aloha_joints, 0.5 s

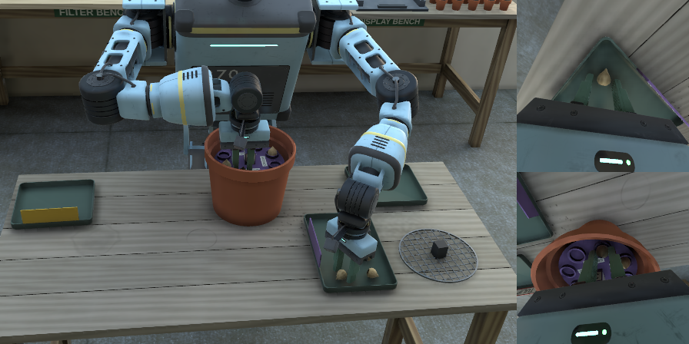R joints 112 19 -84 107 -90 95 -92, 417 -22 919, -6 1 -100, 1 -100 -1, 21. L joints 113 20 -109 56 -82 70 155, 640 191 782, 0 0 -100, -87 -50 0, 35. Torso joints 396. Base. Camera 1642 -188 1780, -81 13 -58, 13 99 5
[1.965, 0.346, -1.898, 0.979, -1.435, 1.224, 2.714, 0.32, 1.957, 0.324, -1.467, 1.874, -1.579, 1.658, -1.604, 0.19, 0.396, 0.000, 0.000, 0.000]

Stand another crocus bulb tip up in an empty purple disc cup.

[1.959, 0.343, -1.898, 0.974, -1.437, 1.219, 2.711, 0.19, 1.952, 0.325, -1.466, 1.868, -1.576, 1.656, -1.610, 0.26, 0.396, 0.000, 0.000, 0.000]
